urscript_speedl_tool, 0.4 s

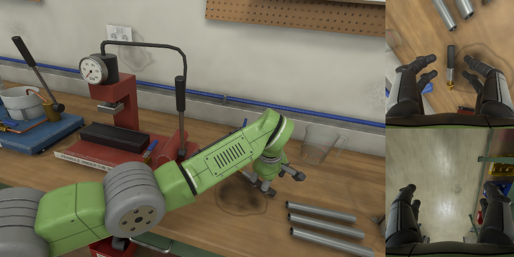R 140 400 -131, 0 100 0, 26 0 96, 126, tips 18 -74 147, 18 74 147, -18 74 147, -18 -74 147. L 276 424 440, 36 87 33, -67 49 -57, 52, tips 18 34 147, 18 -34 147, -18 -34 147, -18 34 147. Camera 1379, 4 51 86, 100 -8 0

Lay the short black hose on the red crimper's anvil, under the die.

speedl(in_tool([-0.001, 0.002, 0.045, 0.00, 0.00, 0.00]), a=5) # right
rq_move(0) # right
set_thumb([0.000, 0.000, 0.000]) # right
set_index([0.000, 0.000, 0.000]) # right
set_middle([0.000, 0.000, 0.000]) # right
set_ring([0.000, 0.000, 0.000]) # right
speedl(in_tool([0.000, 0.021, 0.039, 0.00, 0.00, 0.00]), a=5) # left
rq_move(149) # left
set_thumb([0.000, 0.000, 0.000]) # left
set_index([0.000, 0.000, 0.000]) # left
set_middle([0.000, 0.000, 0.000]) # left
set_ring([0.000, 0.000, 0.000]) # left
